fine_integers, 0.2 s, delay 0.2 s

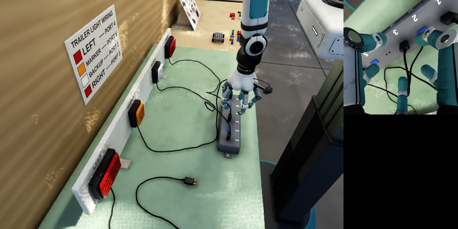R 314 88 142, 0 -1 -100, 100 0 0, 74, tips 0 -46 147, 44 -14 147, 24 38 146, -22 38 146, -44 -14 146. Base. Camera 413 811 705, 16 -72 -67, -98 -22 0
31356,8820,14164,22159,22120,-123,7385,0,-4583,14675,4369,-1389,14684,2439,3778,14631,-2246,3780,14603,-4385,-1419,14650,0,0,0

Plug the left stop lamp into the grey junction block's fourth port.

34487,8779,19376,22968,23000,-1969,6086,0,-3901,14572,3618,-1115,14581,2228,3046,14573,-2182,3016,14567,-3649,-1246,14547,-5,-3,-1
